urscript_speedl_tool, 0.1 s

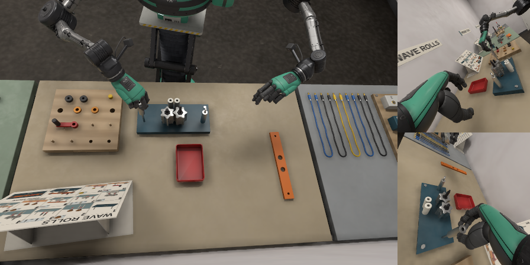R -147 745 435, 0 100 -1, 82 -1 -57, 13, tips 14 31 124, 24 59 125, 6 59 125, -10 43 56, -22 42 51. L 300 708 454, -42 87 -27, 74 50 46, 53, tips 15 -13 124, 24 -81 126, 7 -80 126, -10 -40 66, -22 -39 60. Base. Camera 924, 9 91 40, 100 -9 0

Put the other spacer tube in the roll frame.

speedl(in_tool([-0.001, 0.002, 0.130, 0.00, 0.00, 0.00]), a=5) # right
rq_move(255) # right
set_thumb([0.000, 0.000, 0.000]) # right
set_index([0.000, 0.000, 0.000]) # right
set_middle([0.000, 0.000, 0.000]) # right
set_ring([0.000, 0.000, 0.000]) # right
set_little([0.000, 0.000, 0.000]) # right
speedl(in_tool([0.000, 0.000, 0.000, 0.00, 0.00, 0.00]), a=5) # left
rq_move(114) # left
set_thumb([0.000, 0.000, 0.000]) # left
set_index([0.000, 0.000, 0.000]) # left
set_middle([0.000, 0.000, 0.000]) # left
set_ring([0.000, 0.000, 0.000]) # left
set_little([0.000, 0.000, 0.000]) # left
set_base([0.000, 0.000, 0.00])
